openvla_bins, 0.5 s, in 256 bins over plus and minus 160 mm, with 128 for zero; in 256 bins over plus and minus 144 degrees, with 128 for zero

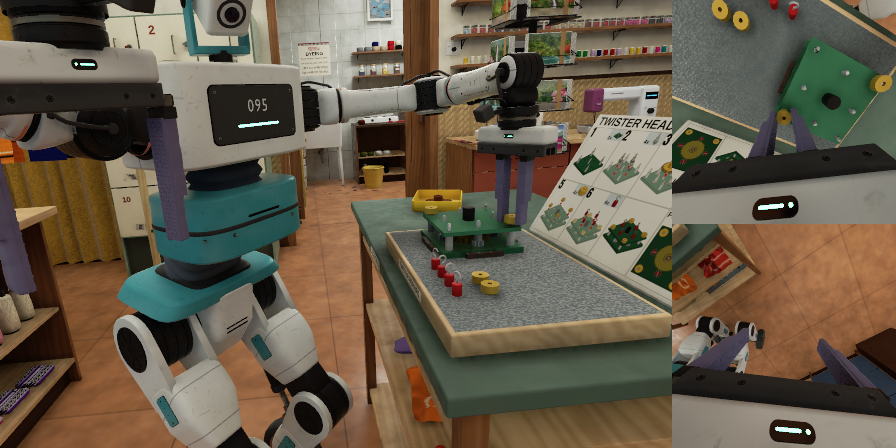R -201 22 382, 6 96 28, -57 26 -78, 128. L 332 -14 813, 6 96 28, -61 -18 77, 26. Base. Camera 333, -6 -96 -28

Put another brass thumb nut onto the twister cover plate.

128 128 128 128 128 128 255 128 128 128 131 183 144 1 128 128 128
